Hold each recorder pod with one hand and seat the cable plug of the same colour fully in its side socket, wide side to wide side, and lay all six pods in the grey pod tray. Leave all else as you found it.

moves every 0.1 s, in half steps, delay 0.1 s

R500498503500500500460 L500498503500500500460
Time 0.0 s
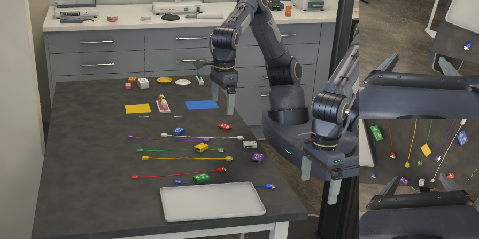C523 R532653630500600500467500594110e563580701 L586668527500600500467500594110e630578585

R503504517500504500460 L492498517500504500460
R508514538500510500460 L477500539501512501460
R515522563500518500500 L461502568502520504500
R518530583500524500460 L446504589503526506460
R521536597500526500460 L435504607504530507474
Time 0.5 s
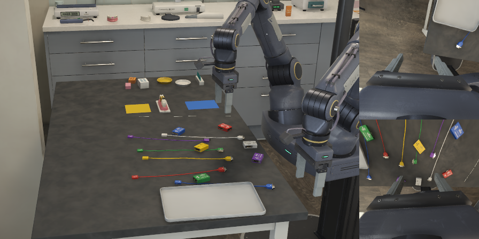C523 R535658642500600500479500598070e566576710 L578669540498600502480498598070e631577588

R521536597500526500461 L433506610504532507500
R520532587500526500500 L430508615506534508500
R515526572500522500500 L430508615506534508500
R512518555500514500500 L430506615503532508500
R508512538500510500500 L429506617503532508500
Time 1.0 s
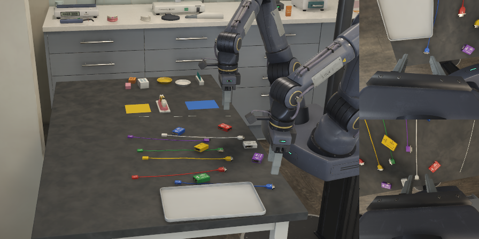C523 R539666663500600500499500600031e573573725 L560671569493599507510494599058e628576590

R505506521500506500500 L430506615503534508500
R503502508 L431506611503534511500
L431506611503532511500
L430508615502532510500
L429508617500532511500
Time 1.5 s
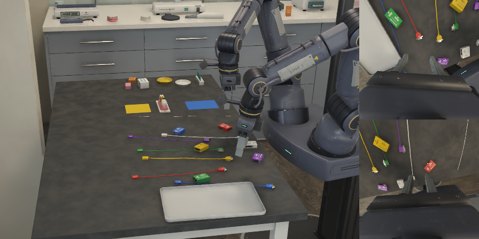C523 R540667665500600500502500600031e574572726 L541674600487598512540494591058e616577591

L430508615502534513500
L431506611502532513500
L435508604500530511500
L446512587500524508500
L455516565500520508500
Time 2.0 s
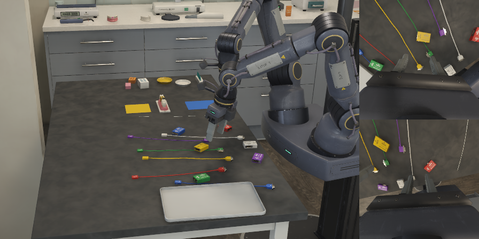C523 R540667665500600500501500600031e574572726 L524676627482597516564499577058e599582596

L472516539500512506500
L485514519
L493512507
L496508504
L497504503
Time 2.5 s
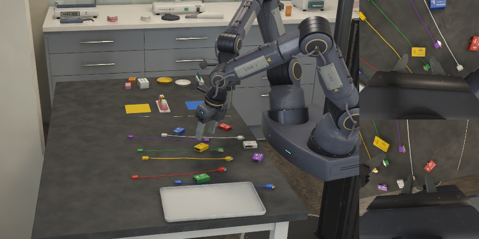C523 R540667665500600500501500600031e574572726 L519680633481597517568500573058e593584598

L500502503
hold
L503500500
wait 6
L504496501
hold
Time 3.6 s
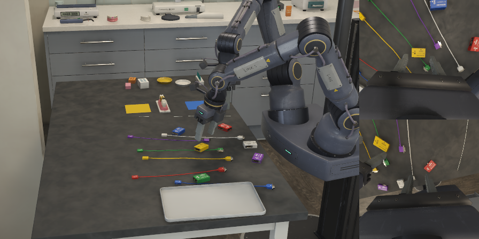C523 R540667665500600500501500600031e574572726 L519681633481597517568500573058e593584598

L501498501
hold
L503502500500500500497
L508514497
L510526495
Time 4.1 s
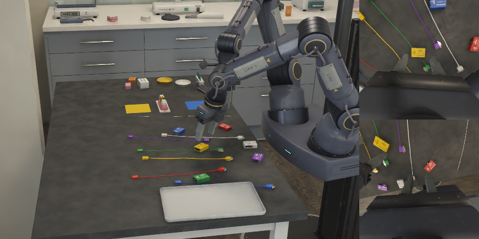C523 R540667665500600500501500600031e574572726 L519682633481597518568500573058e592585598

R503498500 L507540496
L503544500
L501538501
R501498501 L500524503
L499514501
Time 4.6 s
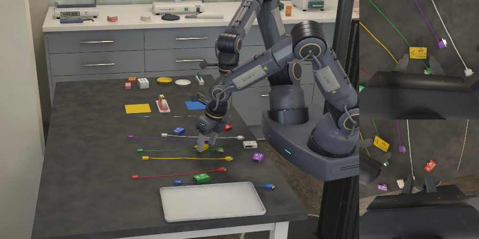C523 R540666665500600500501500600031e574572726 L520692633481597518568500573055e588588598

L500508503
hold
L501500501
L500500500500500500460
L500498500500500500460
L501498501500500500460
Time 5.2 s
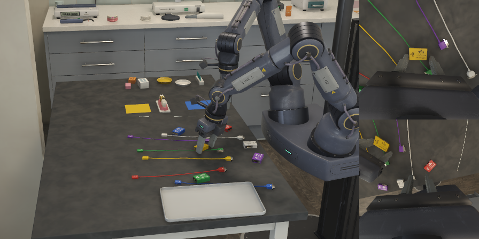C523 R540666665500600500501500600031e574572726 L519693633481597518568500573055e587588598

hold
L503498500500500500460
L503500500500500500490
L501500501500500500490
L501500501500500500490
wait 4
L503484500
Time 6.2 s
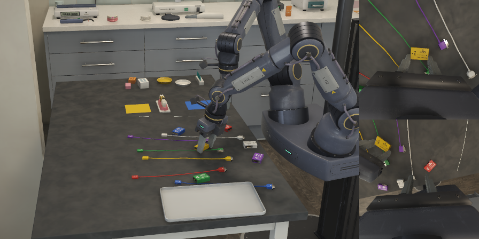C523 R540666665500600500501500600031e574572726 L519693633481597518568500573045e587588598

L503466500503498500500
L500448500507492501500
L501438499514480500500
L513440493527462498500
L522446485541448497500
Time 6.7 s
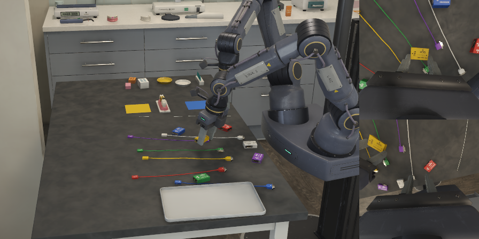C523 R540666665500600500501500600031e574572726 L519682633479595523560494580045e596584595

L535456475549440494500
L544466470551442490500
L548472466550446484500
L550476464553448481500
L550478464556450478500
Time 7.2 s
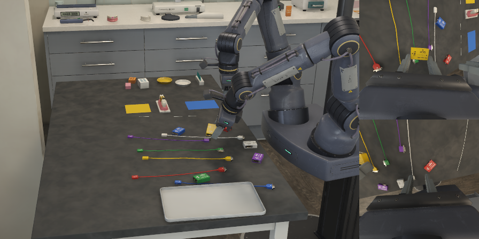C523 R540666665500600500501500600031e574572726 L530672625469581549511452587045e615582584

R503500497 L550478464556452476500
R502504474 L550480464557456471500
R503510448 L550480464556460470500
R500518418 L550480464558462467500
R502520395 L553480464560466463500
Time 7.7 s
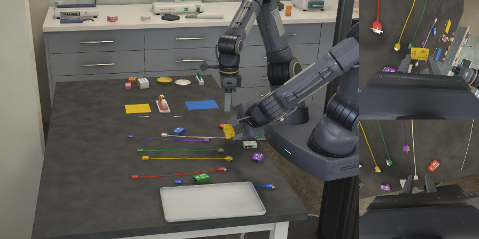C523 R540668658500600500501500600031e570574718 L543666615460559570464420547045e627582579

R502524381500502500500 L550480464561470461500
R503524377 L550480464560474460500
R503526382 L547482467557480460500
R501526394 L544484470554484463500
R498528421 L539486476546488469500
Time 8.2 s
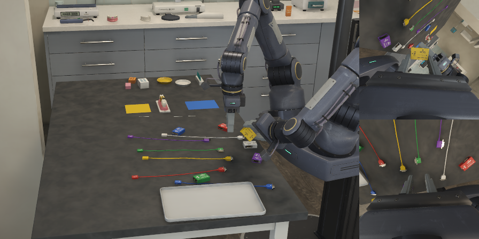C523 R540675626500600501502499600031e563584690 L556662605457531585429430490045e629585574

R493528449 L532488481536492473500
R492522479 L521488489526496481500
R493516496 L514494494517498488500
R494512503 L507496498508500494500
R497510503
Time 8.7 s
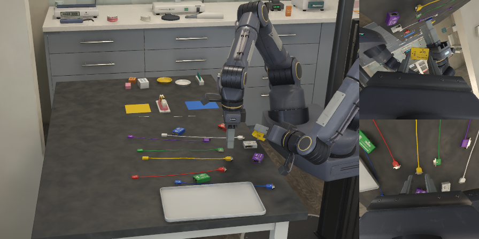C523 R538681616500600500502500600031e561589683 L562659601457516589419450469044e629588571

hold
R500502503
hold
R500498503
hold
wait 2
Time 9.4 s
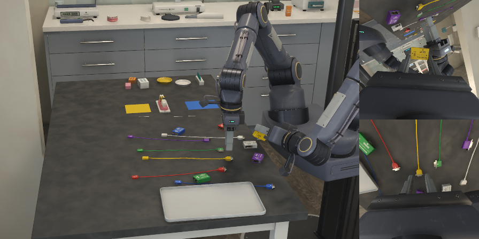C523 R538682617500600500502500600031e561589683 L562659601457516589419450470044e629588571

hold
R500498503 L502498504
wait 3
R492510503500500500492
R486524503
R492538503499498501500
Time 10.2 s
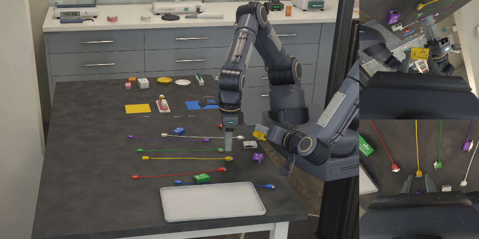C523 R536685617500600500502500600031e559590682 L562659601457516589419450470044e629587571

R500546503
R509538503
R511524502
R511512502
R509508503
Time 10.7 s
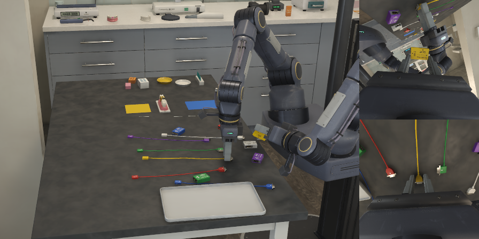C523 R538693617500600500501500600023e559592680 L562659601457516589419450470044e629587571

R504504501
hold
hold
R500498503500500500477
hold
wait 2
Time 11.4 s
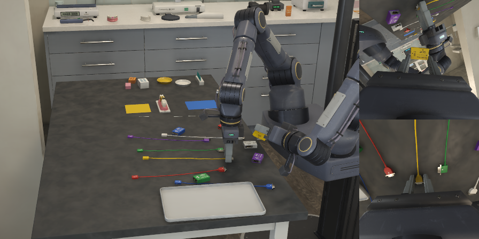C523 R538694617500600500501500600023e559593679 L562659601457516589419450470044e629587571

hold
hold
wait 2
R501482501
R501466501499500499500
R501450501493502499500
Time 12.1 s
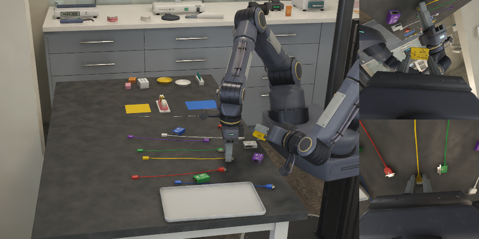C523 R538692617500600500501500600018e559591681 L562659601457516589419450470044e629587571

R502448504486508495500 L499498507
R503454503470520488500 L487496523
R500464503454530482500 L472492545
R499470504445534476500e464486603 L457486566
R499470504442534471500 L447482582
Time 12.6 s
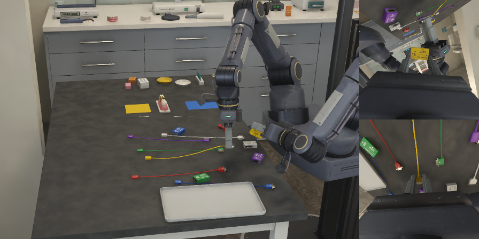C523 R538681617507596473519525595018e556585700 L557658607457516589419450470044e627587572

R496472510445530468500 L442484588499498499500
R492474514447530463500 L442486585
R489482517448528459500 L451498564
R486486520448524459500 L462510541
R484488523448520456500 L477514519
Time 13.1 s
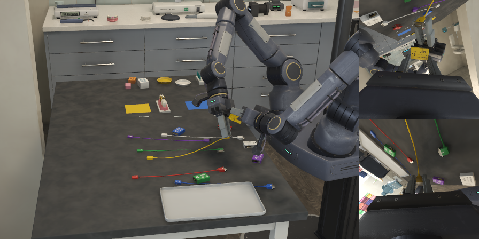C523 R536675620520567428556552564018e540596729 L543656627457517589418451470044e619588573

R484488523449518455500 L489512506
R485486522450514453500 L497508500
R491486519456510456500 L500506500
R498482514465508464500 L500502500
R507480507474504475500e491596538 L500500500
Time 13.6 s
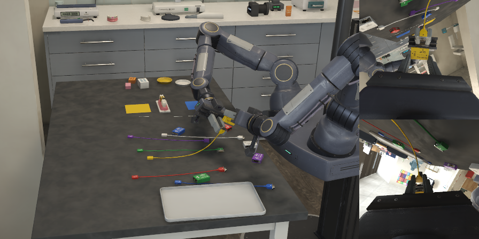C523 R532672625526522406583545533018e527632754 L540659628457517589419451469044e617590572

R511482502
R511484500496500496500
R508488500
R507492501 L501500501
hold
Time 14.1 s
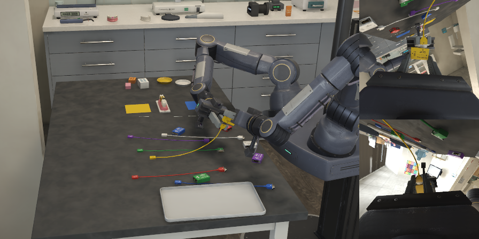C523 R533668626525512404587541528018e527637756 L540659628457516589419451469044e617590571

R506494500497498500500
R507494498
hold
hold
R508494497496496496500
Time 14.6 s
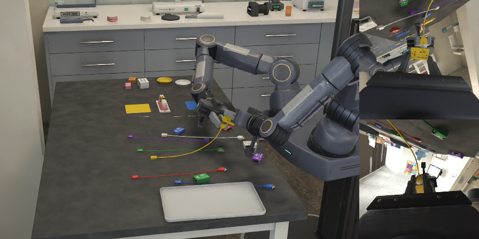C523 R533668626526512404587541528018e527638756 L541659628457516589419451469044e617590571

R508496494493496493500
R510494495
R511490497
R513488498
R513488498497496500500 L499504501
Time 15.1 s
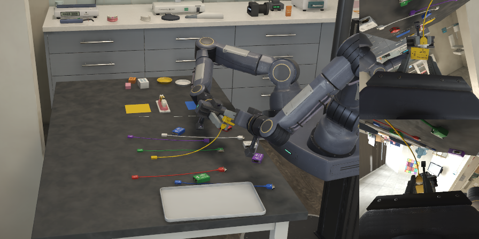C523 R534668626526509404588539528018e527640756 L541659628457516589419451469044e617590571

R511488500
R510488504
R510488507
R510490507
R513490504
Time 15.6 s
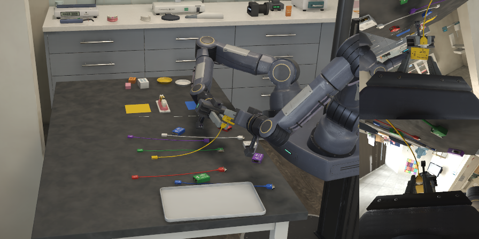C523 R534668626527509404587540528018e527639757 L541658629458515589418451470044e616590571

R518492498 L496508496
R521492495497494500500 L494508495493498499500
R524492495497492503500
R521490498496490507500 L493506496494498500500
R521488501493488510500 L491506497
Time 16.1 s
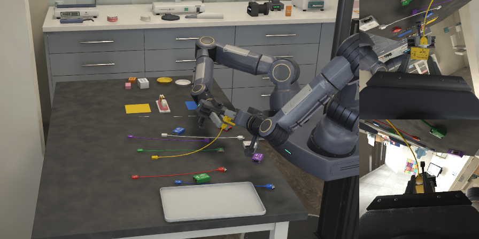C523 R534668626527510404586542529018e527640757 L541659629459517590417451472044e616589572

R518486498492494512500 L490506496497494500500
R517482497489498509500 L490508496499490501500
R517478497490500505500 L490508496499488501500
R517478497492498500500 L490512496497488500500
R520478497496492499500 L490514496494494497500
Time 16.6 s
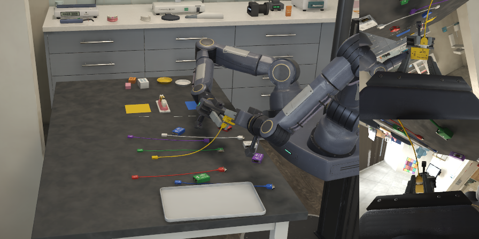C523 R534667626525508403583549526018e527642758 L541658629456515589419451468044e617590571

R521476498499488499500 L491516495491500497500
R527474498500490500500 L491516495490500496500
R531472499 L490520496491494495500
R532472498489490495500
R531472496481486494500 L489522495
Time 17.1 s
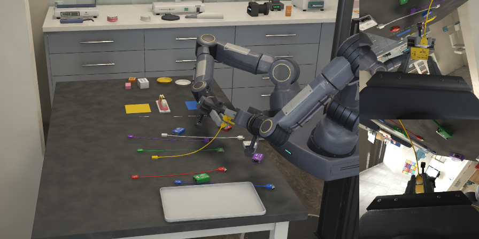C523 R534667626526511404583549528018e527638757 L541658628458515589418450470044e617590571

R530470495486488495500
R531470496493492499500 L486522495
R531472496
R528474496493492499500 L489520495
R520482497494494497500 L491514497494494497500
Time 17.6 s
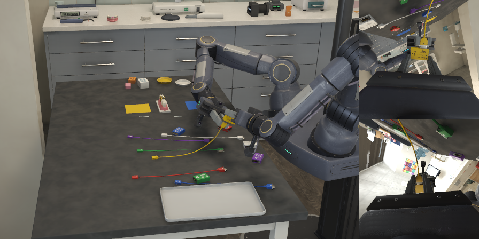C523 R534667626526511404583549528018e527639757 L541658628458515590418450470044e617590571

R511490500496496499500 L496508502497496500500
R510492498 L496508502
R511490500
hold
R513488498 L497506500497498497500
hold
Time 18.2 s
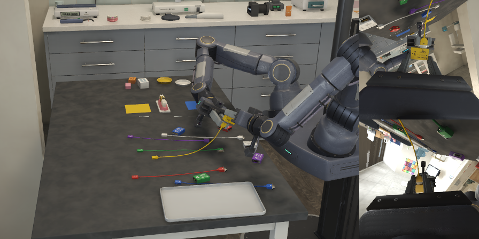C523 R534667626526510404583549527018e527639757 L541658628457515589419450470044e617590571

hold
R507496498494490497500
R503500497496486496500
R503504494498490493500
R505504494502498489500
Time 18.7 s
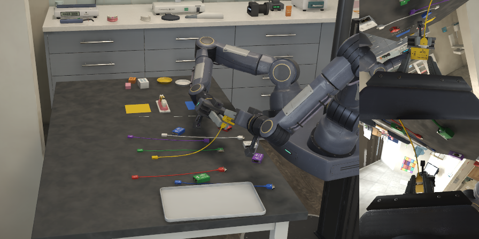C523 R534668626531508405582548531018e526639755 L540659628457516589419450469044e617590571

R505504494502500486500
R504502496504500487500 L500500503
R503502497503500491500
hold
R501502499
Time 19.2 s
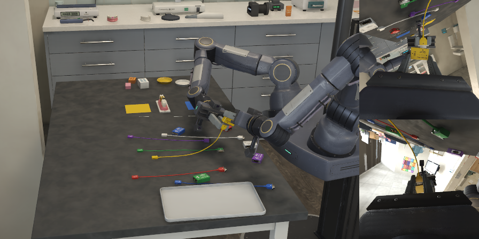C523 R534669625532507406586539532018e526640754 L540659628456517588419451469044e617590571

hold
hold
R500504497501502501500
R498506496500502503500
R498506496
R499506499501500501500
